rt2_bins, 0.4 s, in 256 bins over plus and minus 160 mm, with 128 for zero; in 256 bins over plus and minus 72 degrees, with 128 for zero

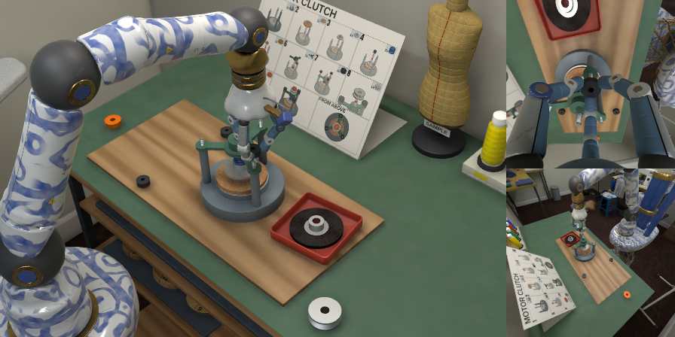R 491 -79 986, 0 1 -100, -84 54 1, 23, tips 0 -19 146, 17 10 146, -17 10 146. Base. Camera -227 -881 1872, 50 56 -66, 71 -70 -5

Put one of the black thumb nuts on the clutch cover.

0 128 128 120 128 128 128 240 128 128 128 128 128 128 128 128 128 128 128 128
